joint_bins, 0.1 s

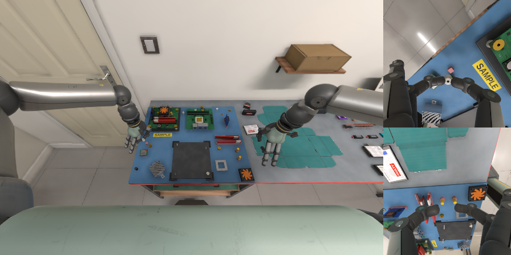R joints 109 71 -124 118 -66 5 -45, 427 -338 132, 0 16 -99, -100 -1 0, 26, tips 0 -23 129, 23 102 129, 0 21 131, -23 102 129. L joints 96 44 -122 101 -65 0 -78, 496 277 63, -3 4 -100, 71 -70 -5, 9, tips 0 16 129, 23 -88 141, 0 -11 131, -23 -87 141. Torso joints 776. Base. Head 0 54. Camera 128 0 693, 58 0 -81, 0 -100 0

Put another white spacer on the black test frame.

128 128 128 128 128 128 128 52 128 128 128 128 128 128 128 128 128 128 128 128 126 125 131 141 126 122 143 0 128 128 128 128 129 128 128 128 128 128 128 128 128 128 128 128 128 128
